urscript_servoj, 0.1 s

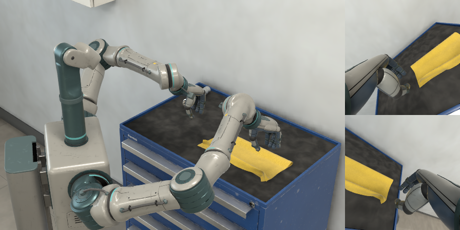R joints 116 32 82 89 64 75 -159, 620 -20 1113, 8 3 -100, 94 33 9, 26, tips 15 27 122, 21 68 123, 4 68 123, -13 68 119, -28 72 108. L joints 144 60 64 127 -59 -119 132, 467 217 1113, 7 5 -100, -83 -56 -8, 25, tips 15 -28 122, 21 -68 123, 4 -67 123, -12 -68 119, -28 -69 108. Torso joints 779. Camera 9 -1402 2139, 19 83 -52, 97 -23 -1
servoj([2.0264, 0.5619, 1.4385, 1.5509, 1.1196, 1.3152, -2.7807]) # right
rq_move(185) # right
set_thumb([0.015, 0.027, 0.122]) # right
set_index([0.021, 0.068, 0.123]) # right
set_middle([0.004, 0.068, 0.123]) # right
set_ring([-0.013, 0.068, 0.119]) # right
set_little([-0.028, 0.072, 0.108]) # right
servoj([2.5078, 1.0557, 1.1227, 2.2149, -1.0226, -2.0706, 2.3011]) # left
rq_move(187) # left
set_thumb([0.015, -0.028, 0.122]) # left
set_index([0.021, -0.068, 0.123]) # left
set_middle([0.004, -0.067, 0.123]) # left
set_ring([-0.012, -0.068, 0.119]) # left
set_little([-0.028, -0.069, 0.108]) # left
set_torso([0.779])

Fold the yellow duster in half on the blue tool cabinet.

servoj([2.0320, 0.5669, 1.4403, 1.5524, 1.1228, 1.3200, -2.7869]) # right
rq_move(184) # right
servoj([2.5233, 1.0527, 1.1167, 2.2178, -1.0132, -2.0741, 2.3033]) # left
set_index([0.021, -0.068, 0.122]) # left
